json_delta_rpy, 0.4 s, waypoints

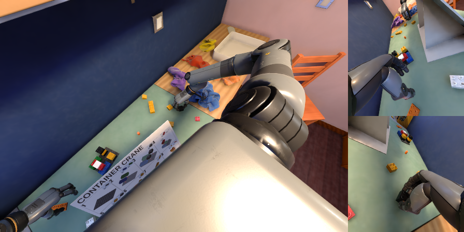R 428 -394 41, 1 0 -100, 42 91 1, 27, tips 17 23 123, 25 67 125, 6 66 124, -13 40 62. L 373 323 94, 0 0 -100, -44 90 0, 50, tips 17 -13 124, 27 -80 125, 6 -80 124, -13 -40 66. Base. Camera 100 -44 738, 38 -34 -86, -66 -75 0

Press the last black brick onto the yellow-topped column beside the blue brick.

{"right": {"position": {"x": 0.5, "y": -0.2, "z": 9.6}, "rotation": {"roll": 0.0, "pitch": 0.0, "yaw": 1.0}, "grip": 0.13, "thumb": {"thumb_x": 0.9, "thumb_y": 10.5, "thumb_z": -1.9}, "index": {"index_x": 0.0, "index_y": -5.9, "index_z": -1.3}, "middle": {"middle_x": 0.0, "middle_y": -4.7, "middle_z": -1.8}, "ring": {"ring_x": 0.0, "ring_y": 1.0, "ring_z": -5.0}}, "left": {"position": {"x": 0.1, "y": -0.1, "z": 0.0}, "thumb": {"thumb_x": 0.1, "thumb_y": -0.1, "thumb_z": 0.0}, "index": {"index_x": 0.0, "index_y": -0.1, "index_z": 0.0}, "middle": {"middle_x": 0.0, "middle_y": 0.3, "middle_z": -0.1}, "ring": {"ring_x": 0.0, "ring_y": 0.0, "ring_z": 0.1}}, "base": {"forward": 0.1, "left": 0.0, "turn_left": 0.0}}
